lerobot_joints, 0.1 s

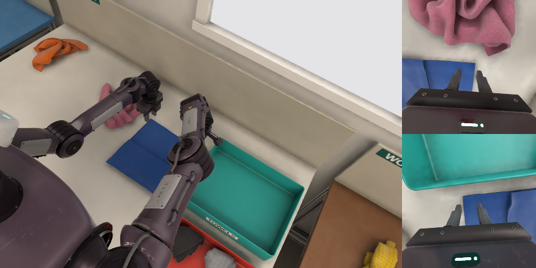R joints 82 -6 -130 31 -60 27 50, 622 -75 873, 0 -1 -100, -100 4 0, 36. L joints 39 -2 -3 51 -16 -90 -73, 634 170 872, 0 0 -100, 100 -4 0, 36. Torso joints 822. Base. Camera 72 -309 1872, 51 21 -83, 54 -84 12
{"right_j1.pos": 82.0, "right_j2.pos": -6.3, "right_j3.pos": -130.5, "right_j4.pos": 31.2, "right_j5.pos": -59.6, "right_j6.pos": 27.4, "right_j7.pos": 50.4, "right_grip.pos": 33, "left_j1.pos": 38.9, "left_j2.pos": -2.3, "left_j3.pos": -2.8, "left_j4.pos": 51.4, "left_j5.pos": -15.9, "left_j6.pos": -90.3, "left_j7.pos": -72.7, "left_grip.pos": 33, "t1.pos": 822.2, "forward.pos": 0.0, "left.pos": 0.0, "turn_left.pos": 0.0}

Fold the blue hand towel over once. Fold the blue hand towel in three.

{"right_j1.pos": 83.5, "right_j2.pos": -5.4, "right_j3.pos": -129.9, "right_j4.pos": 33.4, "right_j5.pos": -60.2, "right_j6.pos": 27.1, "right_j7.pos": 50.9, "right_grip.pos": 33, "left_j1.pos": 38.9, "left_j2.pos": -2.5, "left_j3.pos": -2.5, "left_j4.pos": 52.8, "left_j5.pos": -14.7, "left_j6.pos": -91.7, "left_j7.pos": -73.9, "left_grip.pos": 33, "t1.pos": 795.4, "forward.pos": 0.0, "left.pos": 0.0, "turn_left.pos": 0.0}
